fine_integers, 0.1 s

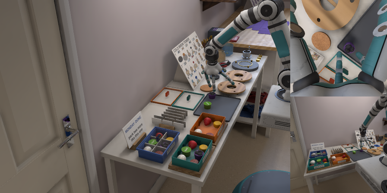R 503 -168 89, -3 -23 -97, 31 92 -23, 123, tips 0 -119 127, 112 -36 129, 38 52 146, -12 22 156, -112 -36 129. Base. Camera -2 1631 988, 43 -77 -47, -89 -46 -6
50340,-16812,8920,5021,30734,-3678,12303,0,-11852,12703,11154,-3649,12920,3823,5240,14642,-1248,2186,15556,-11186,-3621,12915,0,0,0

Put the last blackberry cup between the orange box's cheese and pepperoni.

50344,-16823,8919,5020,30736,-3674,12558,0,-11878,12699,11168,-3649,12905,4100,5633,14619,-1215,2156,15531,-11212,-3613,12956,-1,5,0
